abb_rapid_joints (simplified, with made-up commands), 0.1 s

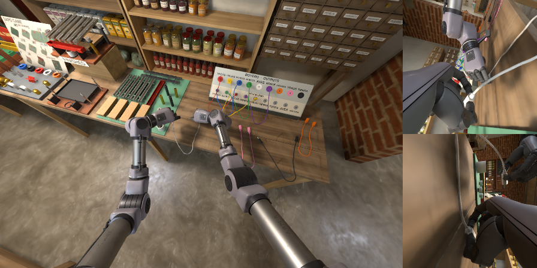R joints 43 -14 44 44 -47 -121, 721 19 824, 73 14 -67, -7 99 14, 2, tips 14 35 107, 22 59 108, 5 44 68, -11 40 60, -27 38 55. L joints 25 4 90 53 -68 -91, 656 156 908, 67 -16 -72, -10 95 -30, 2, tips 15 -34 109, 22 -57 110, 5 -45 62, -12 -43 55, -28 -40 51. Torso joints 444. Base. Head 0 63. Camera 223 0 1538, 46 0 -89, 0 -100 0
T_ROB_R: MoveAbsJ [43.1,-14.4,43.7,44.1,-47.4,-120.8], v10, fine, tool0;
T_ROB_R: g_MoveTo 1.6;
T_ROB_R: Set_thumb [13.6,34.7,107.5];
T_ROB_R: Set_index [21.9,58.5,108.4];
T_ROB_R: Set_middle [5.0,44.0,68.2];
T_ROB_R: Set_ring [-11.4,40.2,60.3];
T_ROB_R: Set_little [-27.1,37.5,55.5];
T_ROB_L: MoveAbsJ [24.9,4.1,89.6,53.2,-67.7,-91.0], v10, fine, tool0;
T_ROB_L: g_MoveTo 1.9;
T_ROB_L: Set_thumb [15.1,-34.1,108.5];
T_ROB_L: Set_index [21.8,-57.2,109.6];
T_ROB_L: Set_middle [5.0,-44.8,62.3];
T_ROB_L: Set_ring [-11.8,-43.2,55.3];
T_ROB_L: Set_little [-27.7,-40.0,50.6];
Set_torso [444.5];
Set_base [0.0,0.0,0.0];
Set_head [-0.1,62.9];

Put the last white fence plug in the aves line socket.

T_ROB_R: MoveAbsJ [43.0,-14.4,43.8,44.1,-47.4,-120.9], v20, fine, tool0;
T_ROB_R: g_MoveTo 0.0;
T_ROB_R: Set_thumb [18.9,52.9,97.5];
T_ROB_R: Set_index [21.0,42.0,98.3];
T_ROB_R: Set_middle [5.0,44.0,66.1];
T_ROB_R: Set_ring [-11.4,40.8,57.3];
T_ROB_R: Set_little [-27.1,38.0,53.5];
T_ROB_L: MoveAbsJ [24.9,4.0,89.7,53.2,-67.8,-91.0], v10, fine, tool0;
T_ROB_L: g_MoveTo 0.0;
T_ROB_L: Set_thumb [17.6,-43.6,104.5];
T_ROB_L: Set_index [20.8,-48.2,104.6];
T_ROB_L: Set_middle [5.0,-44.9,62.2];
T_ROB_L: Set_ring [-11.7,-43.2,55.2];
T_ROB_L: Set_little [-27.4,-39.8,51.0];
Set_base [-0.1,0.1,0.0];
